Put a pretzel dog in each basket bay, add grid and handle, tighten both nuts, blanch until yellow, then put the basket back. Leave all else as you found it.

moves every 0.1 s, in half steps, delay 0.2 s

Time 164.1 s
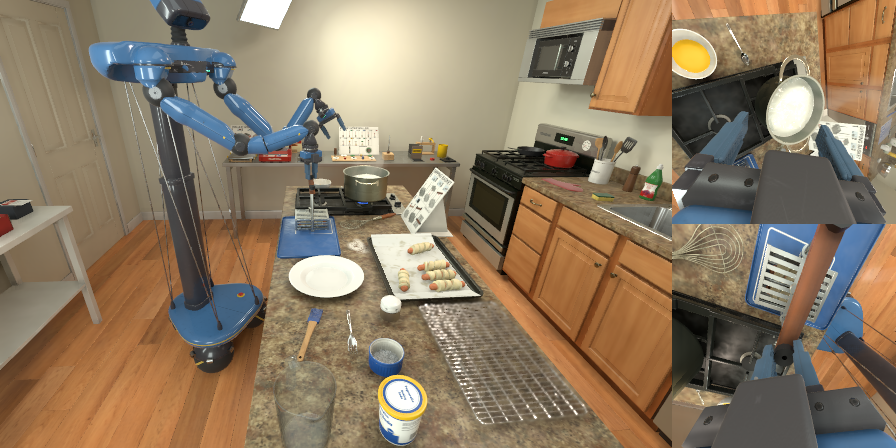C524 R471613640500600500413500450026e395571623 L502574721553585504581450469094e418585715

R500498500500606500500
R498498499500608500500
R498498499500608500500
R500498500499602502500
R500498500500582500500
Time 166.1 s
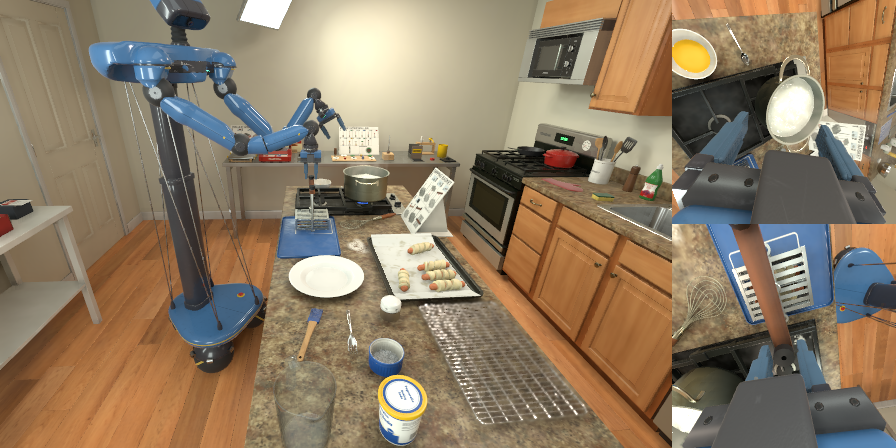C524 R471613640500600500401500488035e395571623 L502574721553585504581450469094e418585715

R499498502500394500500
R500500500500394500500
R498500499500392500500
R498500499500392500500
R500500500500394500500
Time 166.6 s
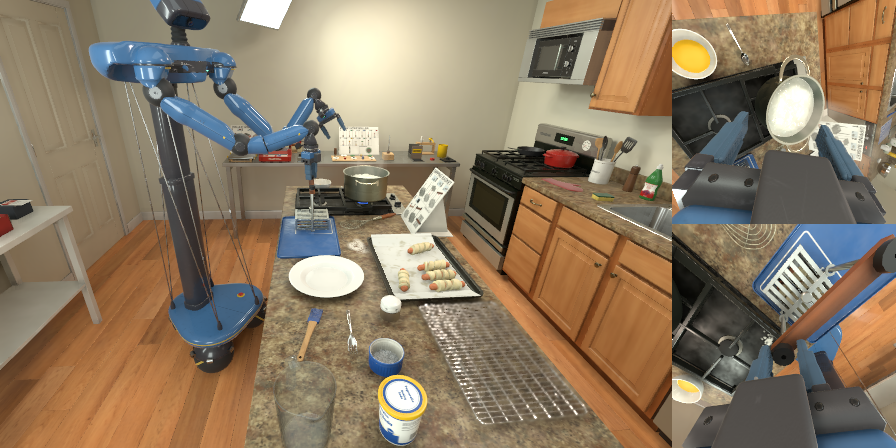C524 R472613640500600500459500409035e395571623 L502574721553585504581450469094e418585715

R500498500500394500500
R500498500500392500500
R500500500500394500500
R498500499500394500500
R497498501500392500500
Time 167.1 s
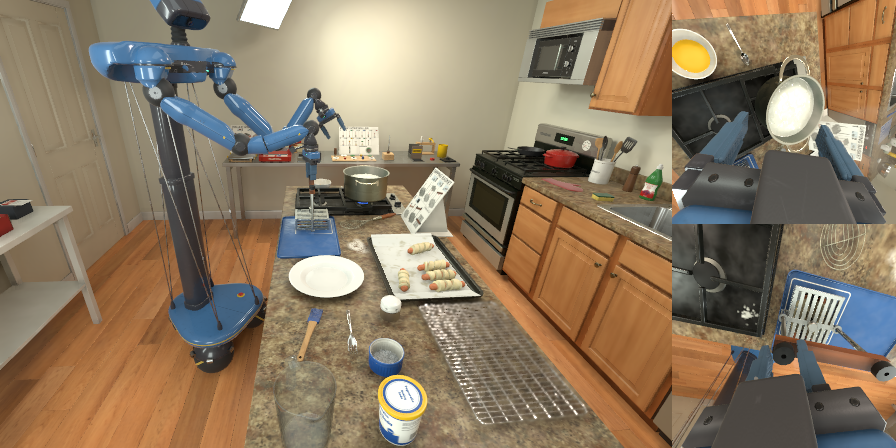C524 R472613640500600500557500418035e395571623 L502574721553585504581450469094e418585715

R499498502500394500500
R500500500500394500500
R500500500501392498500
R500500500501392498500
R498500499498394499500
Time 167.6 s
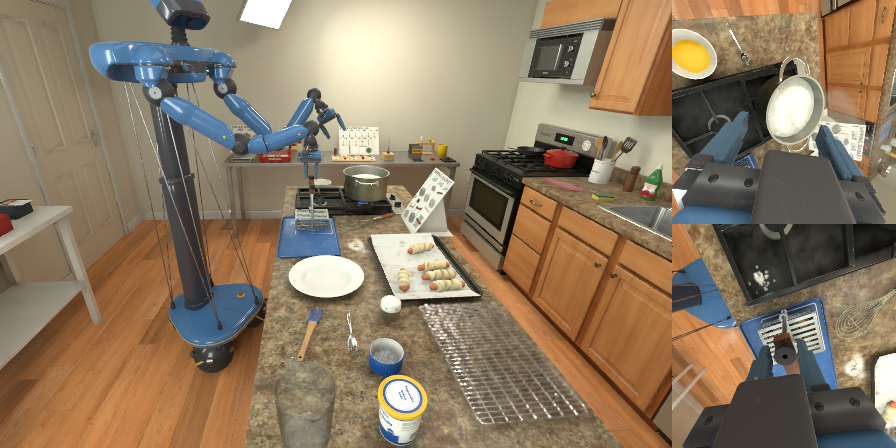C524 R471613640500600500600500507035e395571623 L502574721553585504581450469094e418585715

R498498499498394499500
R500498500500394500500
R500500500500396500500
R500500500500412500500
R499500502500432500500
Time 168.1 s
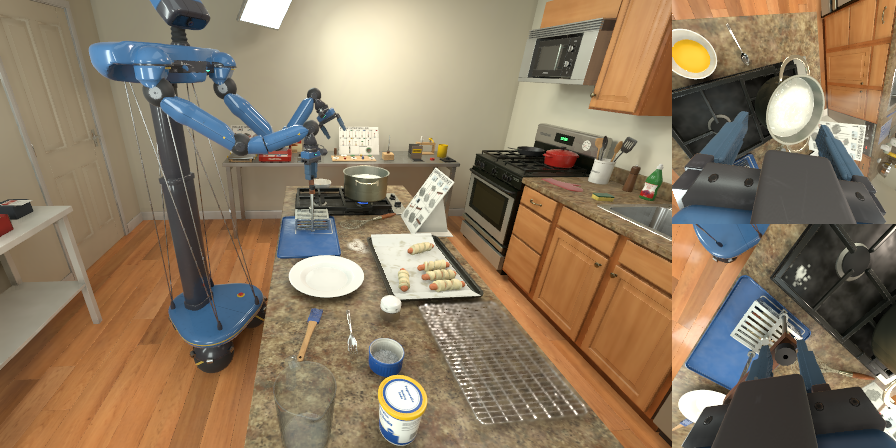C524 R472613640500600500546500589035e395571623 L502574721553585504581450469094e418585715

R500498500500462500500
hold
hold
R497500501500500500480
hold
hold
